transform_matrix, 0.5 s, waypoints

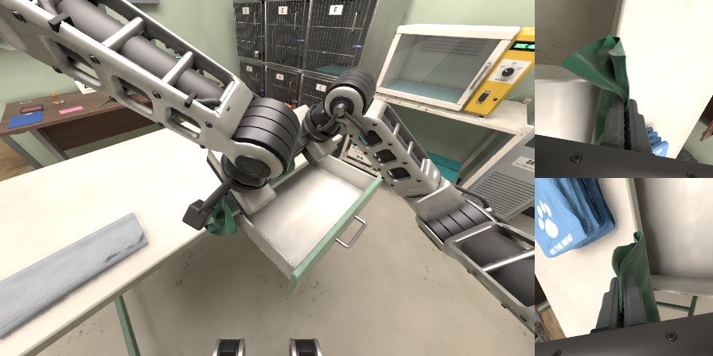R 495 -53 975, 43 34 -83, -60 -58 -55, 4. L 366 75 975, 43 34 -84, 60 58 55, 3. Base. Head 0 43. Camera 123 0 1243, 73 0 -68, 0 -100 0
right matrix: 0.670 -0.604 0.432 0.495 -0.741 -0.576 0.345 -0.053 0.041 -0.551 -0.834 0.975; gripper: 0.004
left matrix: -0.672 0.605 0.427 0.366 0.740 0.578 0.345 0.075 -0.038 0.548 -0.836 0.975; gripper: 0.003
base: 0.000 0.000 0.000
head: -0.001 0.749

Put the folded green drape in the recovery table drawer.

right matrix: 0.667 -0.617 0.417 0.609 -0.744 -0.586 0.323 -0.176 0.045 -0.525 -0.850 0.943; gripper: 0.003
left matrix: -0.668 0.619 0.413 0.481 0.743 0.586 0.324 -0.048 -0.041 0.524 -0.851 0.947; gripper: 0.002
head: 0.000 0.747
